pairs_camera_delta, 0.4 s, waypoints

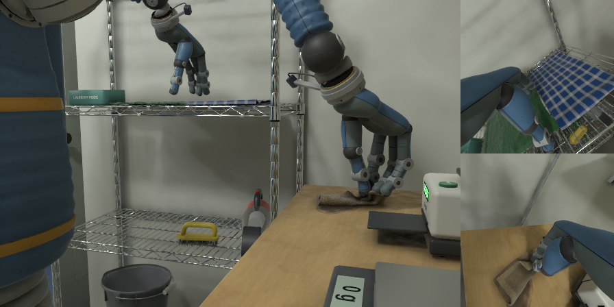R 307 66 956, 1 99 14, 94 -6 35, 0, tips 25 63 198, 37 84 201, 7 84 200, -22 81 194. L -137 -219 1462, 1 99 13, -46 12 -88, 154, tips 26 17 196, 37 -167 198, 7 -168 200, -22 -169 194. Camera 1145, -1 -99 -13

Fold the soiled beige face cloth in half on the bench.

R: position x=+0 y=+0 z=+0 rotation rx=-0.2 ry=-0.1 rz=-0.2 grip=+45 thumb thumb_x=+2 thumb_y=-29 thumb_z=+0 index index_x=+0 index_y=+33 index_z=+0 middle middle_x=+0 middle_y=+30 middle_z=+1 ring ring_x=+0 ring_y=+35 ring_z=+1 | L: position x=+0 y=+0 z=+0 rotation rx=+0.0 ry=+0.0 rz=-0.1
